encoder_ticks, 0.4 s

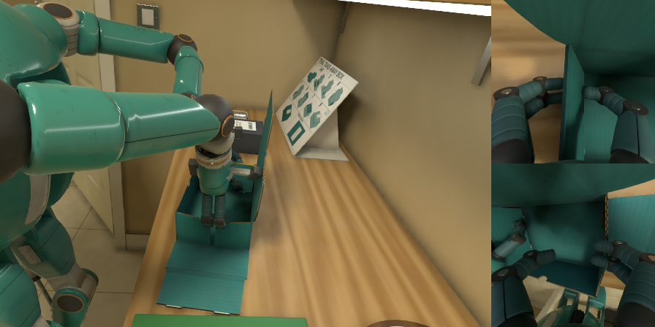R joints 92 56 -83 100 -82 57 -27, 489 -75 74, 9 36 -93, -2 -93 -37, 49, tips 0 -33 130, 12 35 132, -12 32 132. L joints 81 51 -83 114 -146 71 3, 532 102 29, 65 -6 -76, -4 -100 4, 22, tips 0 20 128, 12 -18 129, -12 -19 129. Torso joints 478. Base. Camera 516 -632 466, 2 89 -46, 99 3 11
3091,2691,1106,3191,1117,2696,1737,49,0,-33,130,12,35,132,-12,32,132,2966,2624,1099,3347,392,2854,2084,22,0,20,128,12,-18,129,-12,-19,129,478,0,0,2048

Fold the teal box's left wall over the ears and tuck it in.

3080,2690,1110,3184,1127,2691,1723,49,0,-32,130,12,35,133,-12,31,131,2965,2624,1098,3346,391,2852,2083,5,0,10,124,12,-10,126,-12,-11,127,478,0,0,2048
